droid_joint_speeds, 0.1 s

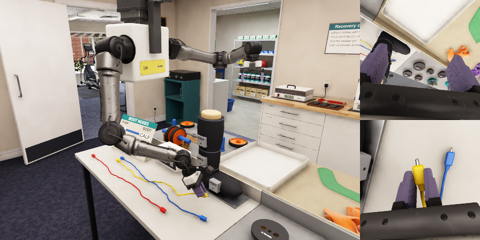R joints 10 19 -37 78 12 -47 20, 481 -176 893, 48 13 -87, 26 -97 0, 16. L joints 62 61 -52 105 80 -100 142, 509 371 1334, 8 -5 -100, 97 24 7, 94. Torso joints 723. Base. Camera 890 -985 1517, -52 80 -30, 84 54 0

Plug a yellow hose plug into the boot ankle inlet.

[0.00, 0.30, -0.30, 0.33, 0.46, 0.04, -0.55, 1.00, 0.00, 0.00, 0.00, 0.00, 0.00, 0.00, 0.00, 0.00, 0.000, 0.000, 0.000, 0.00]
